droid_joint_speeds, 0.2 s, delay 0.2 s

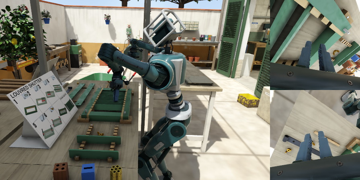R joints 103 78 -82 111 100 -108 -25, 377 -379 187, 0 0 -100, -87 50 0, 16. L joints 120 28 -126 125 -72 93 -56, 311 216 87, -15 55 -82, -61 60 52, 17. Torso joints 352. Base. Camera -117 1287 569, 25 -91 -34, -96 -28 3

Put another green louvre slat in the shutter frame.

[0.00, 0.00, 0.00, 0.00, 0.00, 0.00, 0.00, 0.86, 0.09, 1.17, -0.02, 0.15, -0.53, 0.28, 0.75, 0.77, 0.001, 0.000, 0.000, 0.00]
